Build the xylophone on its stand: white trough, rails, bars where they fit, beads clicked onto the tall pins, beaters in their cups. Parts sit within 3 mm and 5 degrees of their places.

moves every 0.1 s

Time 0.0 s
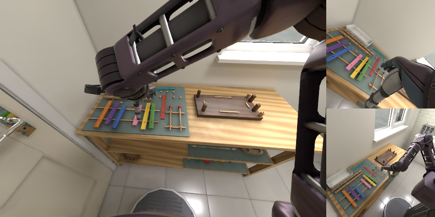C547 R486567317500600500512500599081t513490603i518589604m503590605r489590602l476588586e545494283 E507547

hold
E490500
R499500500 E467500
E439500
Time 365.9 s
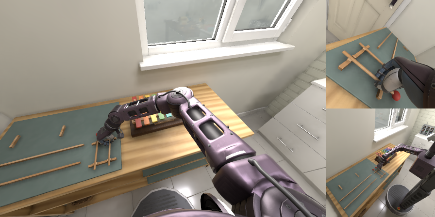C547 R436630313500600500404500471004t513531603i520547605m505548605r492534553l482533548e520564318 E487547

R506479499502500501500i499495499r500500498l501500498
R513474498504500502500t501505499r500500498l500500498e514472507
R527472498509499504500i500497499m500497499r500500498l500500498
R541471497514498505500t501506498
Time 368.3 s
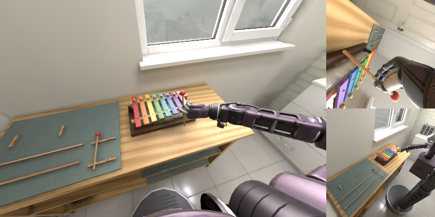C547 R530590338452529583413497451004t513530604i520547605m505547605r492535548l482534544e615554270 E487547

R545494532519498508500
R538496530516499507500
R530500525513499506500
R520503518509499504500
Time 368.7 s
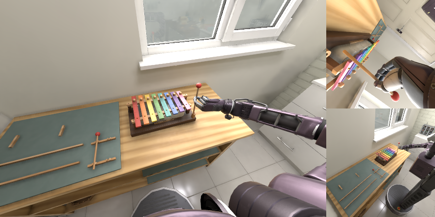C547 R546588350448506585415499448004t513530604i520547605m505547605r492535548l482534544e614554272 E487547

R511505510506500502500
R504503504
R501501501
hold
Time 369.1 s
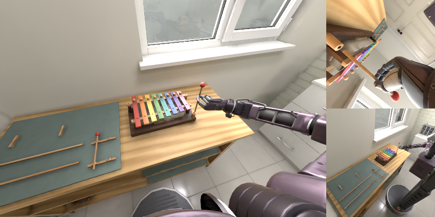C547 R549589353447500585415501447004t513530604i520547605m505547605r492535548l482534544e613553275 E487547

hold
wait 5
R498500500
hold
hold
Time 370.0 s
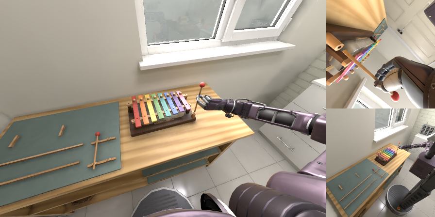C547 R549589353448500585415501448004t513530604i520547605m505547605r492535548l482534544e613553275 E487547

hold
R499503499
R498506500
R498509500
R498508500
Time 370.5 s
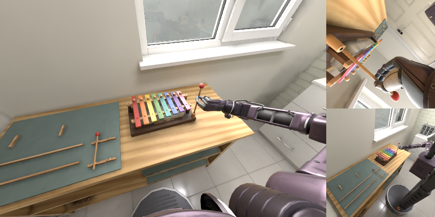C547 R549591353448500585415501448004t513530604i520547605m505547605r492535548l482534544e612553277 E487547

R499507500
R499505500e498503502
Re499503500
hold
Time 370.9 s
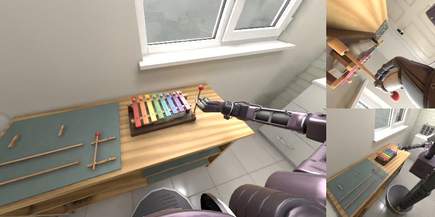C547 R549593353448500585415501448004t513530604i520547605m505547605r492535548l482534544e612553278 E487547

hold
hold
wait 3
R499503499
R500507498501500501500t500506498i500497499m500496498
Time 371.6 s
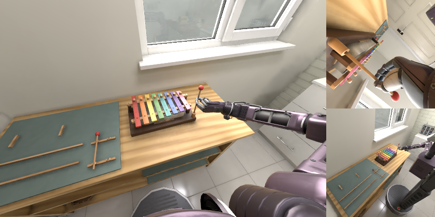C547 R549594353448500585415501448004t513530604i520547605m505547605r492535548l482534544e612553278 E487547

R500510498502500501500
R500511498e497506503
R499512498501500500500e497507504
R499513499e497506504
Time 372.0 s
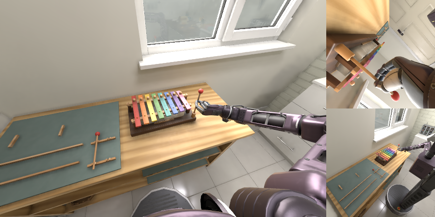C547 R549598353448498585415501448004t513530604i520547605m506546605r492535548l482534544e611555279 E487547

R499511499e497505505
R499508499e498505503
R499503499501500500500
hold
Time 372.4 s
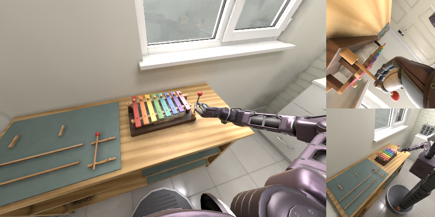C547 R549602352448497585415501448004t513530604i520547605m506546605r492535548l482534544e610557281 E487547

R500500500500500500500
hold
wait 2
Rt501503499i500498499m500498499
Rt501500500i500499500m500499500
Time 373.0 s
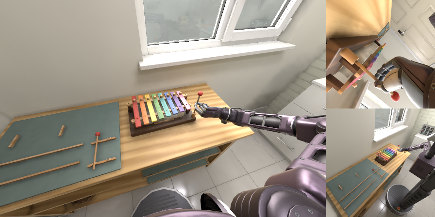C547 R549602353447497585415501447004t513529604i521547605m506546605r492535548l482534544e610557281 E487547

Rt500498500i500502500m500502500
Rt500496500i500505500m500505500
Rt500493500i501510500m500510500r500500502l500500501
Rt500495500i500508500m500508500r500498503l500498502
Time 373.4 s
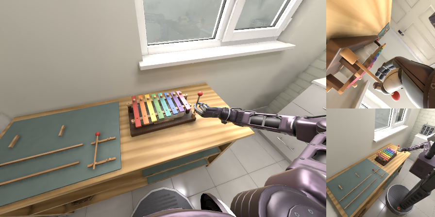C547 R549602353448497585415501448017t513524604i521553605m506553605r492535549l482534545e610557281 E487547

Rr500499505l501498503
Ri499501500
Rr500501503
Rr500500502l500500501
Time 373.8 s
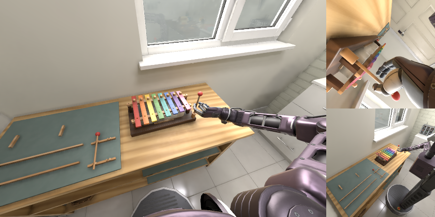C547 R549602353448497585415501448021t513523604i520556605m506556605r492534554l483532548e610557281 E487547

Rr500500502l500500501
Rl500500501e500505498
R501500496l500500501
R505500490
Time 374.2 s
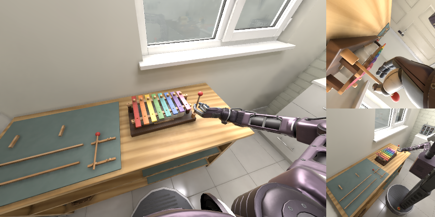C547 R550602352448498585415501448021t513522604i520556605m506556605r492534555l482532549e611558280 E487547

R504497485499500500500l500500501
R500493481498500499500
R487490479494500497500l500501501
R469489476488501495500
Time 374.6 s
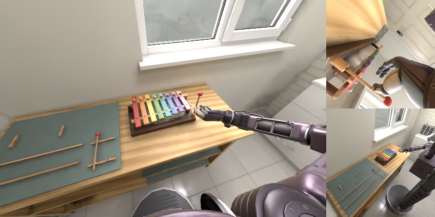C547 R548600345448504585415500448021t513522604i520556605m506556605r492534556l482533550e614557273 E487547

R453490476484502493500
R444492477482502491500
R441494479481502491500
R440497481480503492500
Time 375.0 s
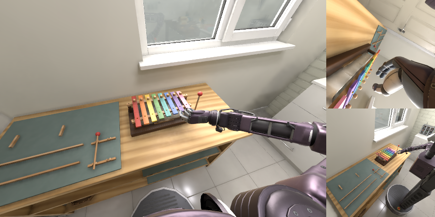C547 R527598336453530583413497451021t513522604i520556605m506556605r492534556l482533550e614556272 E487547

R440498482480503492500
R439500483481502491500
R439501483481502491500
R438502483481502491500
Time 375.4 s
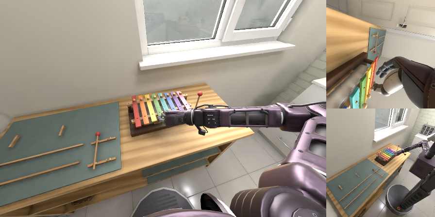C547 R504598329461556573410495456021t513522604i520556605m506556605r492534556l482533550e605554290 E487547

R439503484481502492500e448498556
R438503485481502492500
R438504485481503492500
R439504485482503492500
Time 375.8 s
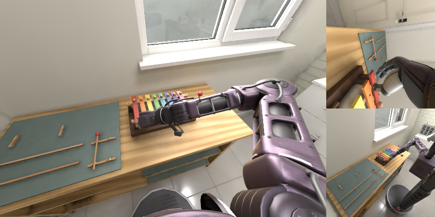C547 R480600323471577557408495460021t513522604i520556605m506556605r492534556l482533550e582552312 E487547

R439505486482502492500
R438506486482502492500
R439507487482502492500
R439509486482502492500
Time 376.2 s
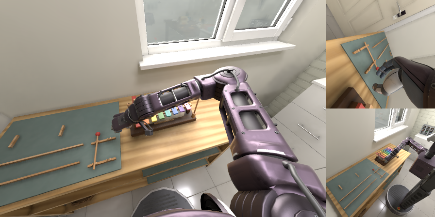C547 R457604317482591537407496465021t513522604i520556605m506556605r492534556l482533550e553548322 E487547

R440510488482502492500
R440512488482503492500
R442514489483503493500
R445517489484502494500
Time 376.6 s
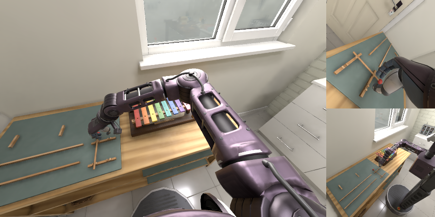C547 R435609312494599514405499469021t513522604i520556605m506556605r492534556l482533550e526550321 E487547

R452519491486502495500e450534484
R463521493490501496500e462538483
R477519496494501498500e476534486
R489516498497501499500e488527490
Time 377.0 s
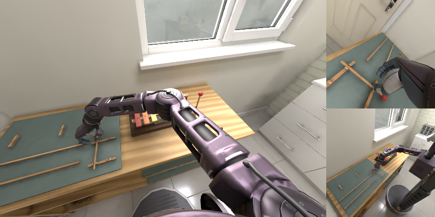C547 R422616309500600500405500470021t513522604i520556605m506556605r492534556l482533550e510563315 E487547

R496511500
hold
hold
hold
hold
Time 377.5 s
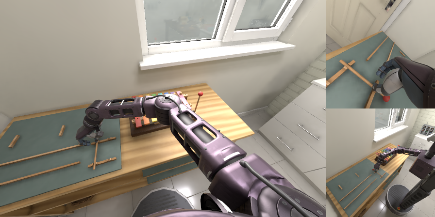C547 R421619309500600500404500471021t513522604i520556605m506556605r492534556l482533550e508567313 E487547

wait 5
R501499499
hold
hold
R500500499
hold
hold
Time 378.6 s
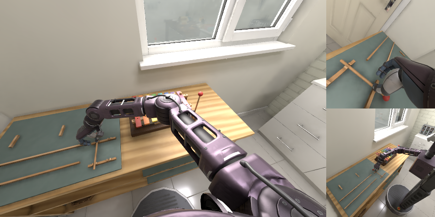C547 R421619309500600500404500471021t513522604i520556605m506556605r492534556l482533550e509567313 E487547

R500507499
R500514499
R500520500
R500522500
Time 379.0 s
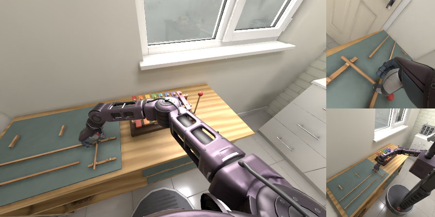C547 R421624309500600500404500471021t513522604i520556605m506556605r492534556l482533550e509570313 E487547

R500519499e498516495
R500513499e499515495
Re499509497
R500501499
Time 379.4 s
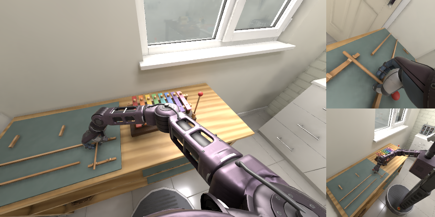C547 R421629309500600500404500471021t513522604i520556605m506556605r492534556l482533550e508576311 E487547

hold
R500500499
hold
Rt500504500i500495500m500495500
R500501499
Ri500495500
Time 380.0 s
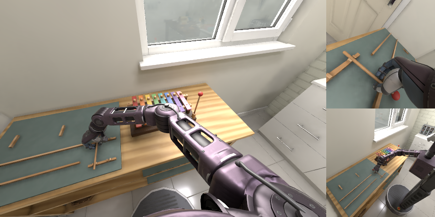C547 R421629309500600500404500471015t513525604i520552605m506553605r492534556l482533550e508576311 E487547

Rt500503500i500495500m500495500
Rt500503500
hold
Rt500503501i500499500m499500500
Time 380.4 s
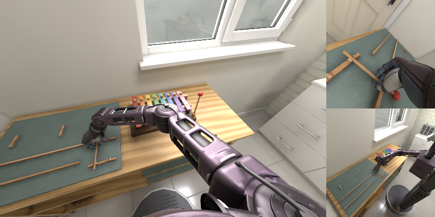C547 R421629309500600500404500471008t513528604i520549606m506549605r492534556l482533550e508576311 E487547

Ri499499500m499499500
Rt500503499i499497499m499497499r500500499l500500499
Rt500505497i499495498m500495498r500500497l501500498
R500496500m500496498
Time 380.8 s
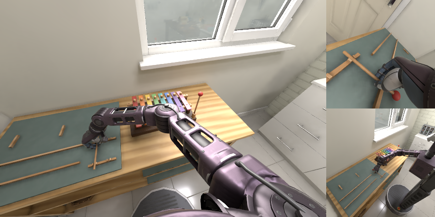C547 R421629309500600500404500471005t513530604i520548605m505548605r492534554l482533549e508576311 E487547

R500489500t500506498i499494498m500494498l501500498
R504480500501500500500i499494499r500500498l500500498
R510472501503500501500t501506499i499495499r500500498l500500498
R520466504506499503500t501507498m500497499r500500498l500500498
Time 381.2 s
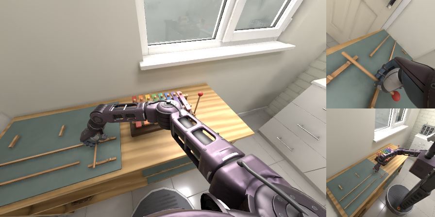C547 R423623309499600502404500471004t512530604i520546605m505546605r492534552l482533547e511572313 E487547

R532462508510498504500t501508498i500497499r500500498l500500498
R541461511513498505500
R545463513514498506500e551473517
R546465514514498506500t501507498i499496499m500496498r500501499l500501499e555474513
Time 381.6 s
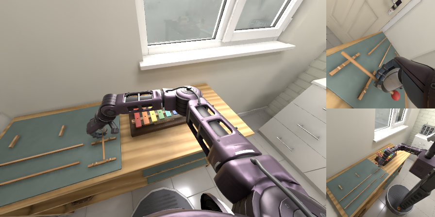C547 R437608314492598517405498468004t513530604i520546606m505547606r492534550l482533545e528563320 E487547

R546467516515498506500
R546468518515498506500t501506498
R546469519515497507500t501505499i499497499r499501499
R547470521515497507500t501504499m499497499r499501500
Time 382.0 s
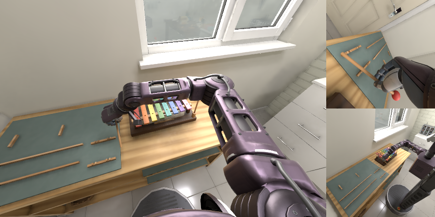C547 R454594322482591536406496465004t513530604i520546606m506546605r492535549l482534544e549554322 E487547

R547472522515498506500t501504499l500500501
R545473524516498506500t501504499m499498499r500500501
R545474525516498506500t500503499i500498499r500499502l500500502e554491482
R545475527516498507500t500502499m500499499
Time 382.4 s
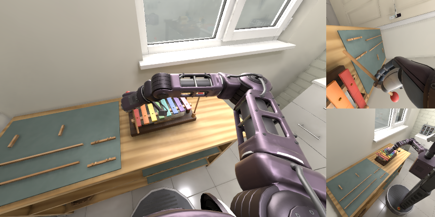C547 R472584332473580554408495461004t513529605i520546606m505546605r491535550l482534545e571551317 E487547

R545477528515498506500r500500502l501499502
R545480530516498506500t499501501i500503501m500502501r500500502l500500502
R544479532516497507500i500503501
R543481533516498507500r500500502l500500501
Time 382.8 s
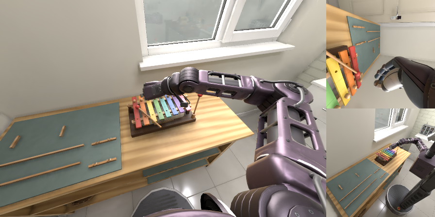C547 R490576344464564568410495457003t513531605i520546606m505546605r491534552l482534548e589552307 E487547

R543483535516498507500i500501500l500500501
R542486536516498507500r500500502
R542488538516498507500l500500501
R533491531513498505500
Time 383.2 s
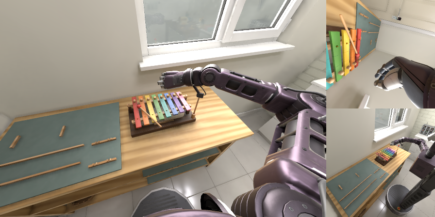C547 R507570359457544578412495454003t512531605i520547606m505547605r491534554l481534549e599555298 E487547

R517496516508499502500r500499501
hold
hold
R499499499
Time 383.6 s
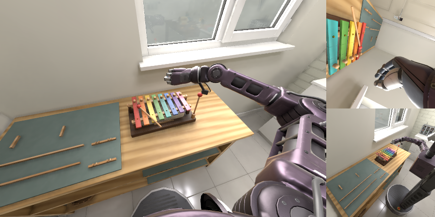C547 R511569363455538581412497453003t512531605i520547606m505547605r491534555l481534549e600558296 E487547

hold
hold
hold
hold
R494501496498499499500t500499500i500501500m500502500
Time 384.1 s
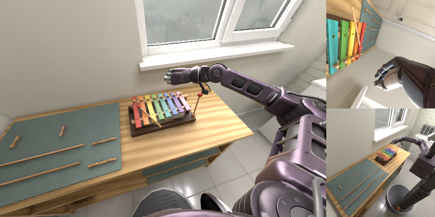C547 R511569363455538581412497453003t512531605i520547606m505547605r491533555l481534549e600558296 E487547

R489502494495498497500t500491500i500509500m500510500
R480505490491497493500
R473507487488497490500
R467509484486496489500
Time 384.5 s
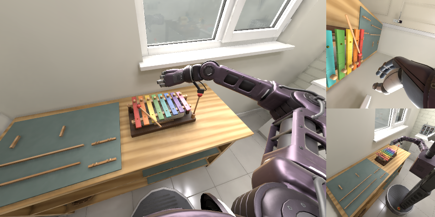C547 R503571359456552573414499450020t512523605i520556606m505556605r491533555l481534549e596555301 E487547

R466509483485496488500
R466510483485496488500
R466510483485496488500e468487522
R465511483485495488500e465487522
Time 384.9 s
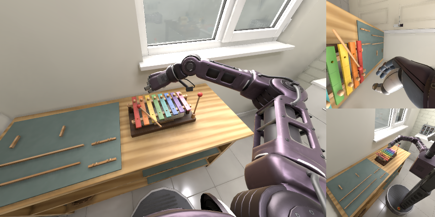C547 R491576352463572558417502445021t512523605i520556606m505557605r491533555l481534549e584551310 E487547

R465511483485495488500e460488522
R465511483484495488500e458491520
R465513484484495488500
R465513484485496488500
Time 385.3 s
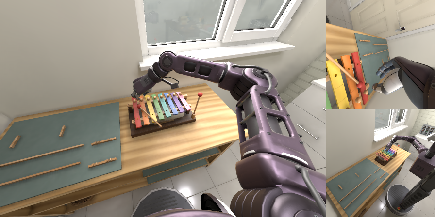C547 R478581346473588538421502439021t512523605i520556606m505557605r491533555l481534549e568547318 E487547

R465514483485496488500
R465514483485496488500
R465515483485495489500
R467516484486496489500e450503504
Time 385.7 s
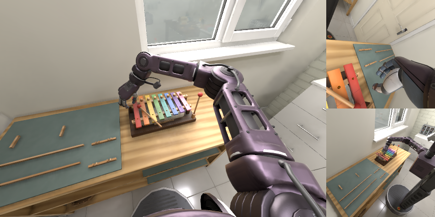C547 R465588339486597518425502433021t512523605i520556606m505557605r491533555l481534549e549548322 E487547

R470517485487496490500e452503501
R475516488490497492500e459505499
R479515490492497494500
R487512494495498496500
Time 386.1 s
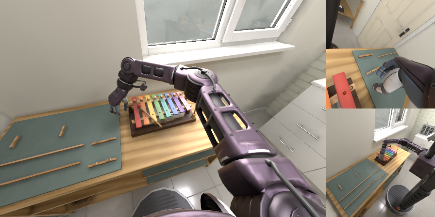C547 R456594334496600504428500430021t512523605i520556606m505557605r491533555l481534549e533550322 E487547

R493510496497499497500
hold
R499502498
hold
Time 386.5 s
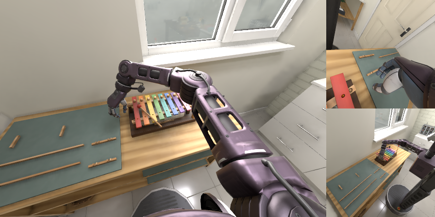C547 R455596333498600502429500430021t512523605i520556606m505557605r491533555l481534549e529552321 E487547

hold
hold
B500496500
B501485500
B503469500
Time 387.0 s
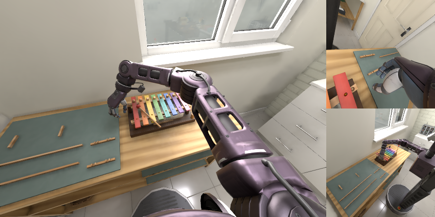C547 R456596334499600502429501430021t512523605i520556606m505557605r491533555l481534549e529552322 E487547

B504455500
B504448499
B504448499
B504454500
